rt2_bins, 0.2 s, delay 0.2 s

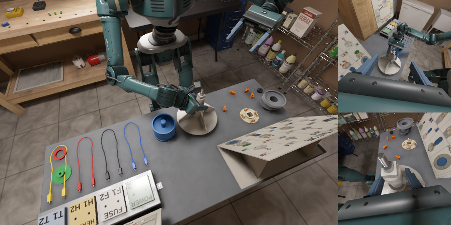R 459 2 145, -9 77 -63, 99 11 0, 56. L 413 148 359, 25 -80 -55, -95 -30 0, 88. Base. Camera 792 -253 676, -53 17 -83, 35 94 -3

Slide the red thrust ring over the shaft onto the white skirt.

0 130 108 142 128 128 128 124 128 128 128 128 128 128 52 128 128 128
